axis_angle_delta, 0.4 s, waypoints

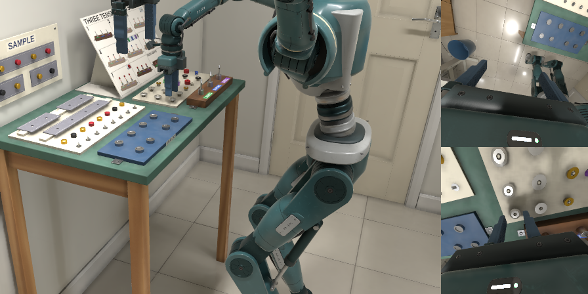R 474 -30 909, -1 0 -100, -2 -100 0, 36. L 333 464 1205, 0 0 -100, 0 -100 0, 110. Base. Camera -126 1332 1466, 26 -85 -45, -95 -32 5

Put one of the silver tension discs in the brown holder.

right position: -0.3 -0.1 -2.1; rotation: 0.29 -0.71 -0.65 0.8
left position: 0.0 0.0 0.0
base: 0.0 0.0 0.0
